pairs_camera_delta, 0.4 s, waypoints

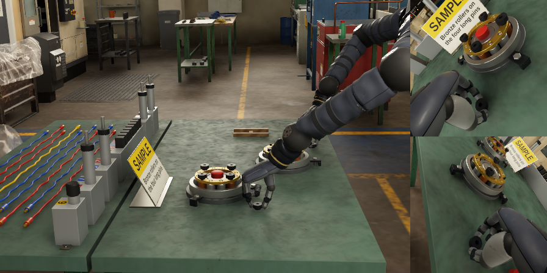R 390 26 1995, 2 96 27, -75 19 -63, 10, tips 15 28 124, 16 61 125, 7 44 72, -10 40 63, -21 39 57. L 140 179 1469, 3 96 26, 95 6 -31, 8, tips 15 -30 124, 16 -63 125, 7 -43 71, -9 -40 63, -21 -39 57. Base. Camera 1435, -3 -96 -27

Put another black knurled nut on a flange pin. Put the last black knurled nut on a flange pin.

R: position x=-1 y=-21 z=-7 rotation rx=-0.1 ry=-1.9 rz=-0.6 grip=-10 thumb thumb_x=+3 thumb_y=+22 thumb_z=-7 index index_x=+4 index_y=-22 index_z=-9 middle middle_x=+0 middle_y=+0 middle_z=-5 ring ring_x=+0 ring_y=+0 ring_z=-5 little little_x=+1 little_y=+1 little_z=-3 | L: position x=+1 y=-19 z=-5 grip=-8 thumb thumb_x=+3 thumb_y=-22 thumb_z=-8 index index_x=+3 index_y=+21 index_z=-8 middle middle_x=+0 middle_y=+0 middle_z=-5 ring ring_x=-1 ring_y=+0 ring_z=-5 little little_x=+0 little_y=-1 little_z=-3 | base forward=+0 left=+0 turn_left=+0.0
